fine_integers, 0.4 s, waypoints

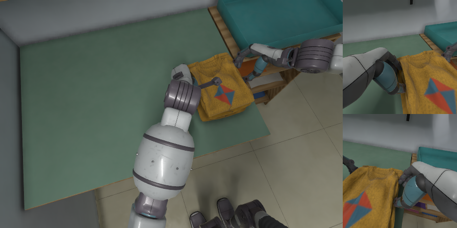R 587 -185 57, 2 42 -90, 99 -11 -3, 53, tips 22 21 153, 30 94 155, 6 94 155. L 590 21 56, 1 -43 -90, -100 -9 3, 53, tips 22 -21 153, 30 -94 154, 6 -95 154. Base. Camera 259 241 721, 35 -15 -93, -34 -94 2
58731,-18495,5710,-20911,-18554,-4380,5303,2154,2096,15329,2954,9446,15479,575,9433,15469,59000,2080,5619,20677,-18719,4341,5337,2151,-2081,15317,3029,-9429,15437,613,-9487,15444,0,0,0

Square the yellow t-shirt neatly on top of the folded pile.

58709,-18836,5692,-20914,-18558,-4379,5252,2150,2159,15328,3052,9447,15479,578,9440,15464,59012,2406,5625,20680,-18717,4346,5262,2154,-2177,15317,3037,-9442,15437,617,-9494,15440,11,-12,-1
